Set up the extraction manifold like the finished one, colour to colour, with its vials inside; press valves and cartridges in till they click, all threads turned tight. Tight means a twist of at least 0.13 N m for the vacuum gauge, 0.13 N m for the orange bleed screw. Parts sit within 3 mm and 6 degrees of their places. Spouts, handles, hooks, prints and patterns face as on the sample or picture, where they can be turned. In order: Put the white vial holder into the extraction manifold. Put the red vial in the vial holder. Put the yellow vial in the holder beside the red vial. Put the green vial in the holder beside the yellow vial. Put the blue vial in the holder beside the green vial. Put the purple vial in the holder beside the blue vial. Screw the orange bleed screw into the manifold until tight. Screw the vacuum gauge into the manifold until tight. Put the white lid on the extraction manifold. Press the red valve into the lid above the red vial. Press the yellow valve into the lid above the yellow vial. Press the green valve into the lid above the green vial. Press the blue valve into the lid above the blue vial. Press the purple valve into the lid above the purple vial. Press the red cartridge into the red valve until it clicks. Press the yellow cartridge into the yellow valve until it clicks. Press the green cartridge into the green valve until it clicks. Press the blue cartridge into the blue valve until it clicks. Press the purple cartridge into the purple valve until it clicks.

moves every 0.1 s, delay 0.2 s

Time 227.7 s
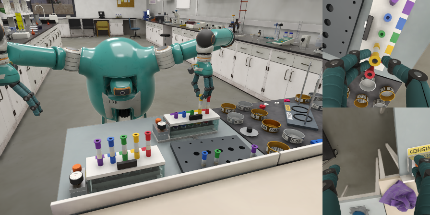C525 R384575398500600499599500515126t500425646i512574647m488574647e340541455 L543589471500600497443503582018t500518646i512483647m488483646e580537537

L499497500
hold
L500500500
hold
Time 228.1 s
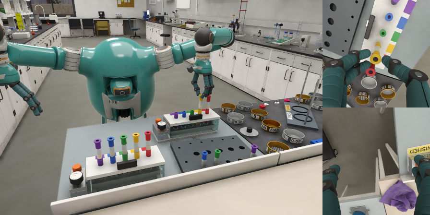C525 R384575398500600499599500515126t500425646i512574647m488574647e340541455 L543588471503600495444506582019t500518646i512482647m488482647e580537537

Lt500495500i500505500m500505500
hold
Lt500495500i500505500m500505500
Lt500499500m500502500
Lt500493497i500505498m500505498
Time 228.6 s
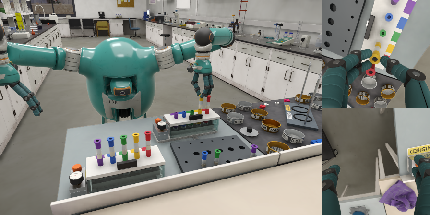C525 R384575398500600499599500515126t500425646i512574647m488574647e340541455 L543588471503600495444506582013t500515646i512485647m488485647e580537537

Lt500485493i500510495m500510495
Lt500480490i500514493m500515493
Lt500482491m500513494
L500501500t500490496i500510496m500510496
